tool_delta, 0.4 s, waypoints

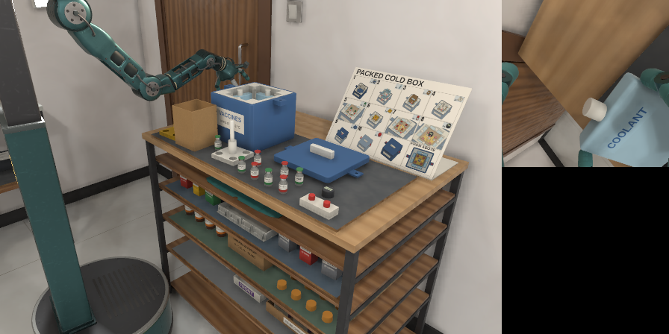R -65 460 1713, 33 86 39, -55 51 -66, 135, tips 0 -84 152, 62 36 152, -62 36 152. Base. Camera 1438, 0 44 90, 100 0 0

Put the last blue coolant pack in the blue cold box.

R500522457505500500485t500500500i492495501m508496501 B500500500
